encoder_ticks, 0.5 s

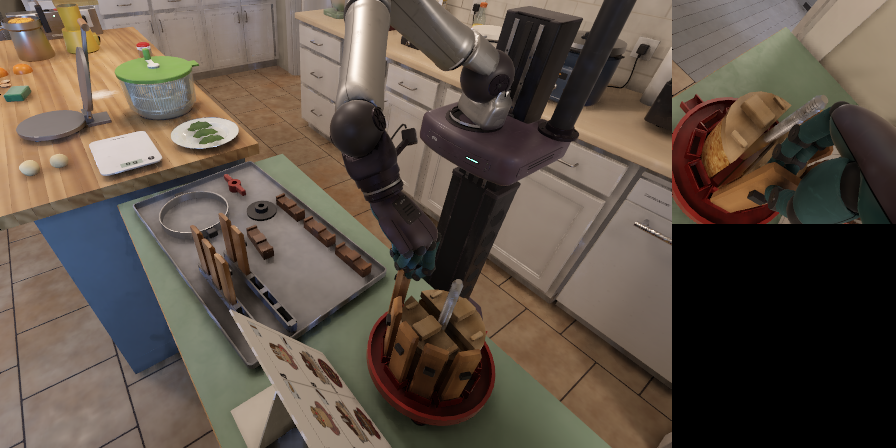R joints 23 58 62 88 -15 50 -74, 506 238 1091, 0 0 -100, -21 98 0, 7, tips 15 36 124, 24 58 125, 7 58 125, -10 43 56, -22 42 51. Torso joints 831. Base. Camera 852 494 1536, -46 -60 -66, -81 58 4
2311,2703,2749,3053,1880,2615,1208,7,15,36,124,24,58,125,7,58,125,-10,43,56,-22,42,51,831,0,0,2048

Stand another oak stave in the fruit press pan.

2296,2739,2734,3056,1868,2578,1193,0,17,55,117,21,48,122,6,48,121,-11,44,55,-21,42,51,831,0,0,2048
